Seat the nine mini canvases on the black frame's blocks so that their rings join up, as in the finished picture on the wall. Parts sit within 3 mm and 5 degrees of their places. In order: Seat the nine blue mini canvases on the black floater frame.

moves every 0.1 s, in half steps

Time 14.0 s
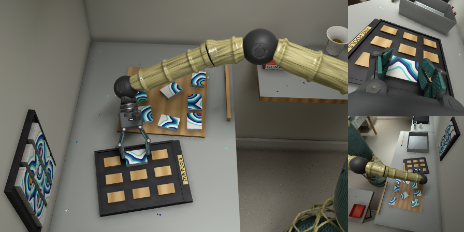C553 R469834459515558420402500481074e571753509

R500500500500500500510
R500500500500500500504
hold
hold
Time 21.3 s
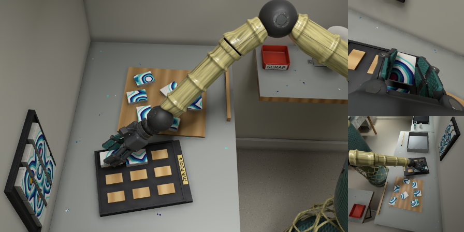C553 R449830456426564481482508598054e581727513

R502508499
R500508500
R500506500
R502506499
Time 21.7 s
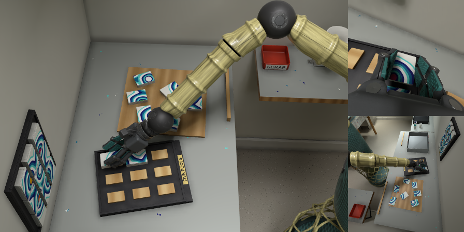C553 R449832456425564481482508598054e580729514

R503506498505500504500
R504508495510498508500
R502508496509500511500
R501508497505500508500
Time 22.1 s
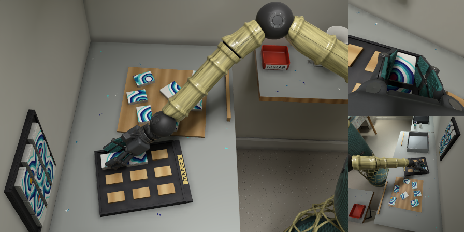C553 R449834455423561484482502598054e580735519

R500506500
hold
hold
R502500499500500500510
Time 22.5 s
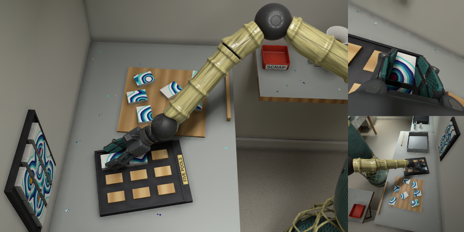C553 R449835455421560485481500598054e580737520

R502500499500500500504
hold
hold
hold
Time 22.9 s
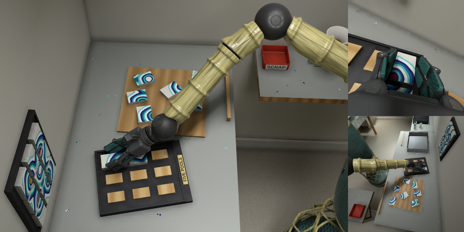C553 R450835455421560485481500598058e580737521

hold
R500496500
R500484500
R500472500
R500464500
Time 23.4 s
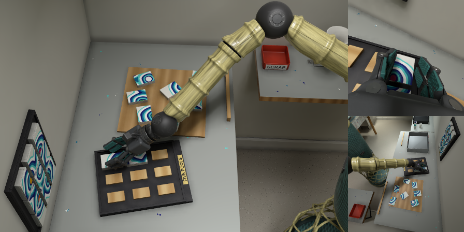C553 R449832455421560485481501598059e581734520

R505464504500502500506
R520470516500506500500
R539480532500510500500
R558484551499514503500
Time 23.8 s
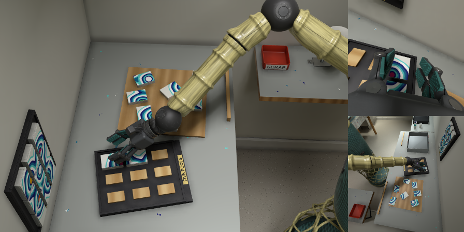C553 R454825459421560488485500599064e585729523

R572488561499518503500
R581492569499522503500
R585494572500522504500e554490570
R586498573502522503500e555488565
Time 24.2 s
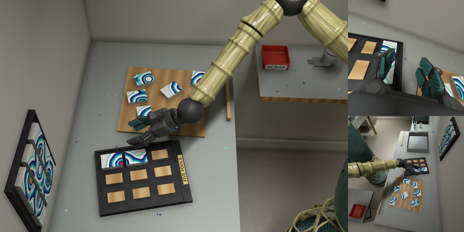C553 R471823473418557500501501600064e596727541

R585504574501522502500e553496561
R587508575499524503500e553500561
R582510571502522503500
R571514560502518503500
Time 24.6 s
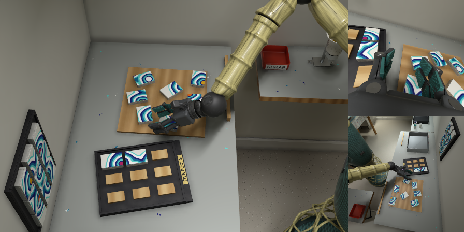C553 R490824490418555514517500599064e608727554

R555518546501516502500
R535516533500512500500
R519512519
R509506506502502499500
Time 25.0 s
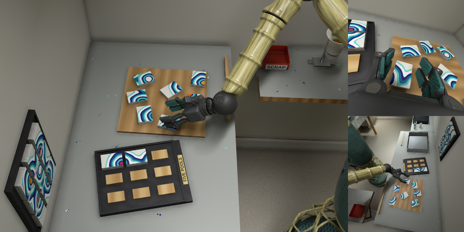C553 R499827497418554521525501597064e612729560

hold
hold
R502514499
R503528498
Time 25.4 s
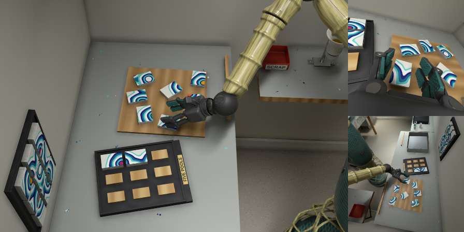C553 R499828497419554521525500597064e612730560

R502532499
R500528500
R499520498
R501514497
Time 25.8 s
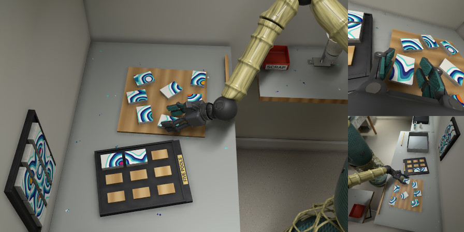C553 R499834497419554522526500597064e610735560

hold
hold
hold
R500500500500500500482
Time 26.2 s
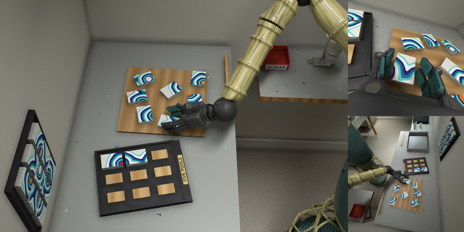C553 R500835497419554522526500597064e610735560

hold
hold
hold
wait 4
R500488500
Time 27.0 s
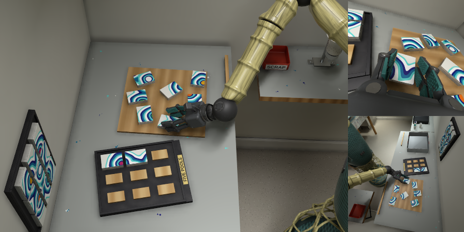C553 R499835497419554522526500597054e610735560

R500474500
R500464500
R498460497e512466493
R487468482500496500500
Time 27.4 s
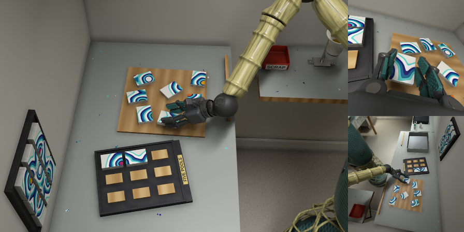C553 R499828497419554521525500597054e612730560

R474480467502492499500
R457484447502490499500
R446486430502486499500
R439490418503482498500
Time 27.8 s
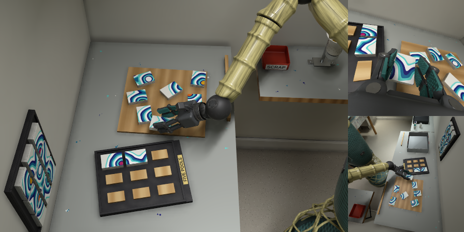C553 R491825486418555516518499598054e606727552

R433492412503482498500e447492434
R430494412503482498500e446494430
R430496412503480498500e447500431
R433500412502480499500e450506432
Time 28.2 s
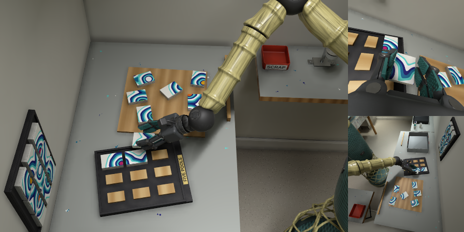C553 R476824467418556506504495600054e594726536

R432502411502482499500e451510429
R432506411503482498500e451516427
R433510412503480498500e455516424
R442512423503482501500e460518433
